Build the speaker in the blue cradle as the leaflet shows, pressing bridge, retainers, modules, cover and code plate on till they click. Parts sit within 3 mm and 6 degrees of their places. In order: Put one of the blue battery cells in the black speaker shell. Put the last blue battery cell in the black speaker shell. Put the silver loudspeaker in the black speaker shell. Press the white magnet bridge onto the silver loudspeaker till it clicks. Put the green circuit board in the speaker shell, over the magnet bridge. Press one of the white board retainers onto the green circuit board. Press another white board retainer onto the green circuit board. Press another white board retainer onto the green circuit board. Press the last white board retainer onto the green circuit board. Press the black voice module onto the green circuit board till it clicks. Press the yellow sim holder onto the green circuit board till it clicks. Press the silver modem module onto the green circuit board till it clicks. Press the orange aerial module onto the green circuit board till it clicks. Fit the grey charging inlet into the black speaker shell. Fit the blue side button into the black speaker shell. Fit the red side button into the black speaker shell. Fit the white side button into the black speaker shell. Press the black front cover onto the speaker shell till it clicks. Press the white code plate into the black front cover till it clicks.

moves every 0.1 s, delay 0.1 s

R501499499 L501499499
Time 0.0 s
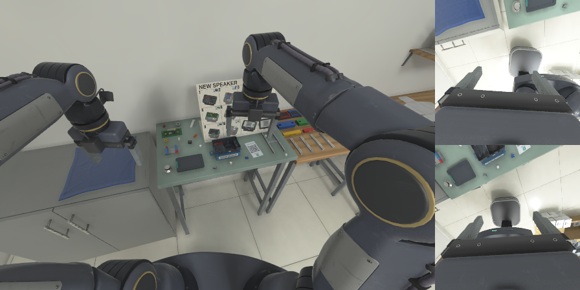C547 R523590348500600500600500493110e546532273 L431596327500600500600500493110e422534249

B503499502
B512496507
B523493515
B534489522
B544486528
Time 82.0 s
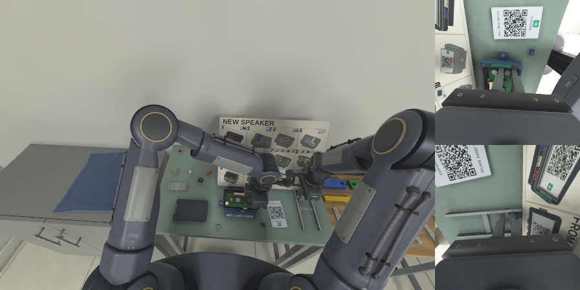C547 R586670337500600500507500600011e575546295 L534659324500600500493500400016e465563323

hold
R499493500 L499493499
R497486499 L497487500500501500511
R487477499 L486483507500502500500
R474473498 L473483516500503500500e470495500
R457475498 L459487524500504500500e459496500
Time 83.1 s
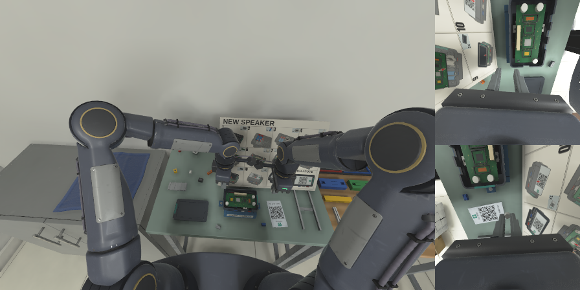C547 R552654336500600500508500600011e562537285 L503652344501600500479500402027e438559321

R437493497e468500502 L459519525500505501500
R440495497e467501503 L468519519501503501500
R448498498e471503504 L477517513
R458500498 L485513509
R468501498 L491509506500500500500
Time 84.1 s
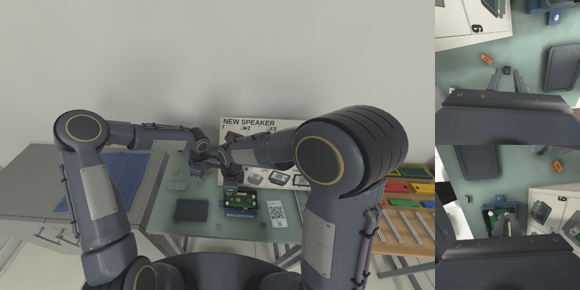C547 R511654335500600500508500600011e538538287 L483664357500600500473500404027e424566322

R501501499
hold
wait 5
R502499499 L501500499
hold
L501499499
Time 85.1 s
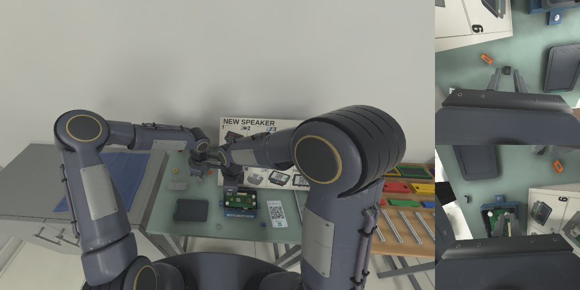C547 R511654335500600500507500600011e538539288 L483664357500600500473500404027e424566322

hold
hold
R500503499
R500505499
R500507499
R500508499
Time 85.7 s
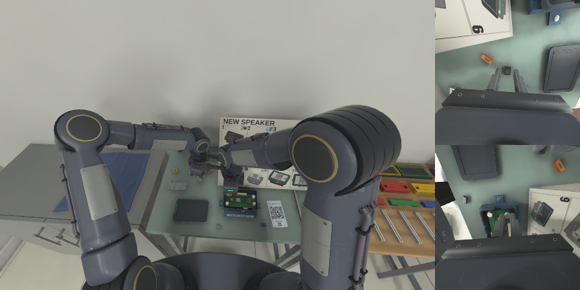C547 R511656335500600500507500600011e538539288 L483664357500600500473500404027e424566322

R500508499
R500505499
hold
R501501499
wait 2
R501505499 L499502499
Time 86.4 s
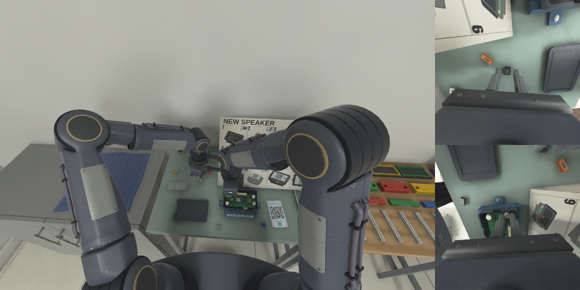C547 R511658335500600500507500600011e537540290 L483664357500600500473500404027e424566323

R501508499 L497506500
R501511499 L496511500500501500500
R502514499 L496513501
R502515499 L498511501
R502514499 L500507500
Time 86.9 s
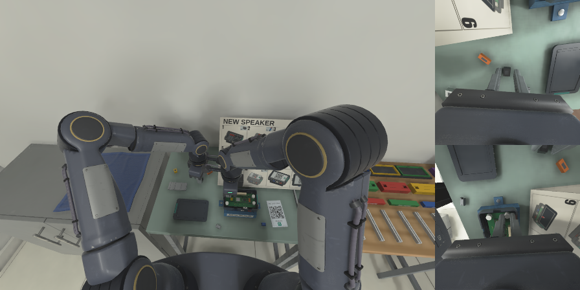C547 R511659335499600501507499600011e537541292 L481668358500600500472500404027e424568325

R502509499 L500503499
R502504499 L500500500
R502500499
R501497499
R501496499
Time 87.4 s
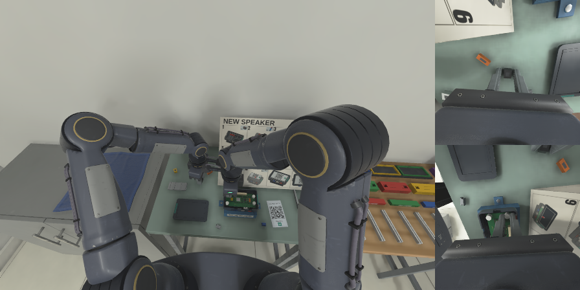C547 R511659335500600500507500600011e537540291 L481670357500600500472500404027e424569325

hold
hold
hold
R500500499500500500510 L500500499500500500481
R500501499500500500505
R500501499
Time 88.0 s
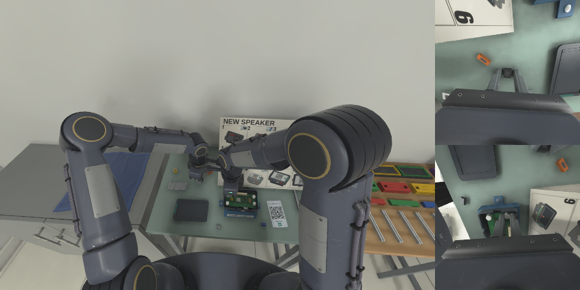C547 R511658335500600500507500600011e537540290 L481670357500600500472500404027e424569324

hold
hold
hold
hold
hold
R502494499 L501493499
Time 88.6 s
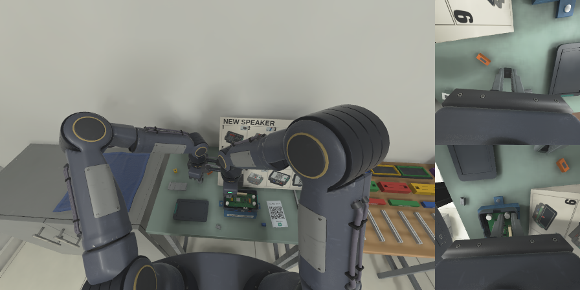C547 R511659335500600500507500600016e537540290 L481670357500600500472500404014e424569324

R506488497500500500505 L502485498501497500500
R520488492 L509476493501487500500
R536492486500499500500e522490486 L517472488500476500500e510483492
R551496482 L527476483499466500500e518484494
R561499479500499500500 L533482479499459500500e526484495
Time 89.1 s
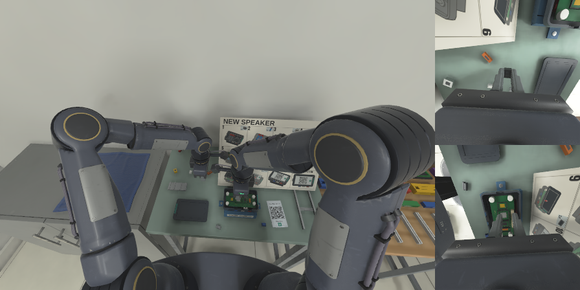C547 R522654331500600500507500600021e543537286 L486660354500600500497500400014e426563321

R564501478500498500500 L534488478500456500500e529485496
R562501478500498500500 L533490478500456500500e528486496
R557502479 L532491478500455500500e530487495
R547503482500499499500 L531493479500455500500e530489493
R536503486 L533494478500456500500e531490493
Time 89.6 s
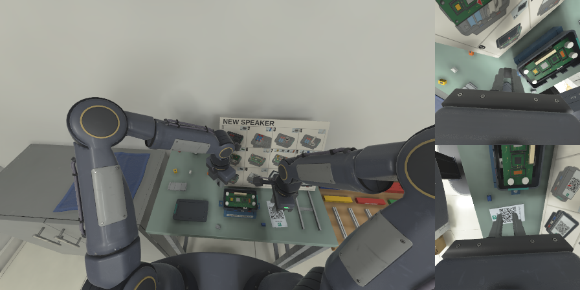C547 R554655320499600500504500600021e563533275 L504654342500600500572500430014e441555318

R525502491 L533494478500459499500
R517501494 L533496478500465499500
R511501496 L531498479500471500500
R506500497 L525500483500482500500
R503500498 L518502487500492499500
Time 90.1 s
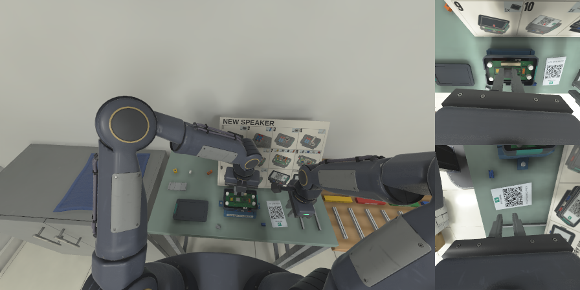C547 R565657316500600500504500600021e569533271 L521652331499600500599501488014e458550313

L511503492
L506504495
L502504498500500500500
L500502499
L499501499
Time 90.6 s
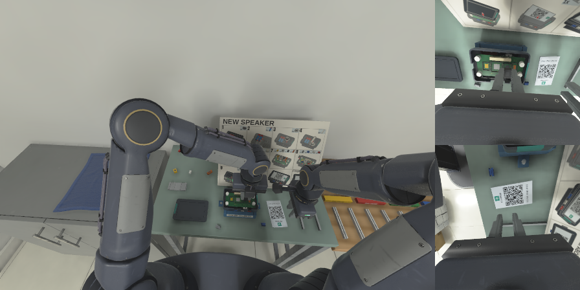C547 R566657316500600500504500600021e570533271 L526654328500600500600500492014e463551313

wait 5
R499499499
R498499499 L498499499
hold
hold
hold
